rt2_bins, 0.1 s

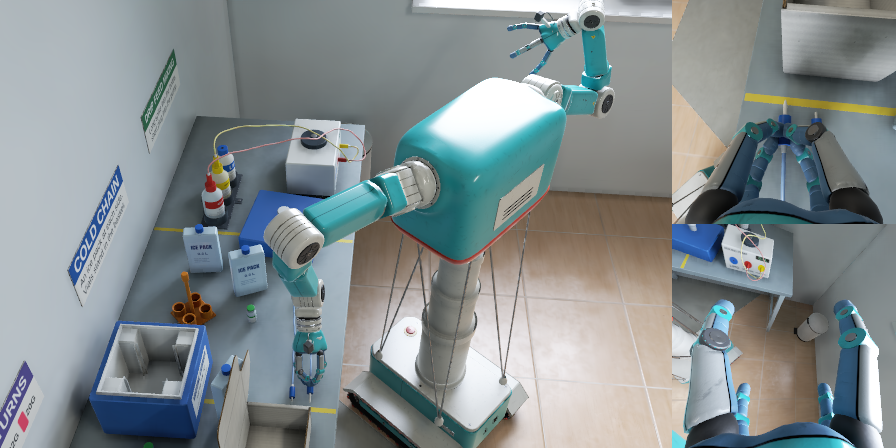R 179 -437 412, 67 33 -67, 18 -94 -29, 126, tips 0 -73 123, 72 0 123, 0 72 123, -72 0 123. L -7 605 39, -47 44 -77, 10 89 45, 6, tips 0 5 121, 6 0 121, 0 -15 121, -16 0 121. Base. Camera -698 1227 1485, 50 -51 -70, -71 -70 0

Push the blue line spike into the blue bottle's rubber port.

0 128 128 128 128 128 128 0 128 128 128 128 128 128 128 128 128 128 128 128 128 128 130 128 128 128 255 128 128 128 128 128 128 128 128 128 128 128 128 128 128 128
